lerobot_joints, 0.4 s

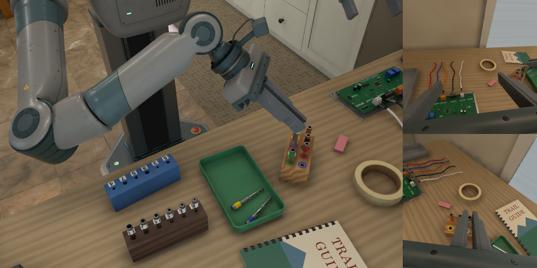R joints 69 20 -63 113 -132 77 -141, 657 82 146, 54 52 -67, 69 -73 -2, 10. L joints 49 97 -39 143 60 -49 -116, 525 392 234, 82 -18 -54, -9 -98 19, 128. Torso joints 648. Camera 1022 -307 650, -62 30 -72, 48 88 -4
{"right_j1.pos": 69.4, "right_j2.pos": 19.9, "right_j3.pos": -62.6, "right_j4.pos": 113.1, "right_j5.pos": -132.1, "right_j6.pos": 77.3, "right_j7.pos": -140.7, "right_grip.pos": 7, "left_j1.pos": 48.9, "left_j2.pos": 97.2, "left_j3.pos": -38.8, "left_j4.pos": 143.1, "left_j5.pos": 59.9, "left_j6.pos": -48.5, "left_j7.pos": -115.7, "left_grip.pos": 100, "t1.pos": 648.1}

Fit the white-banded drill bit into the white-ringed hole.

{"right_j1.pos": 69.3, "right_j2.pos": 20.0, "right_j3.pos": -62.6, "right_j4.pos": 113.1, "right_j5.pos": -132.0, "right_j6.pos": 77.1, "right_j7.pos": -140.7, "right_grip.pos": 7, "left_j1.pos": 48.9, "left_j2.pos": 97.2, "left_j3.pos": -38.8, "left_j4.pos": 143.1, "left_j5.pos": 59.9, "left_j6.pos": -48.5, "left_j7.pos": -115.7, "left_grip.pos": 100, "t1.pos": 648.2}
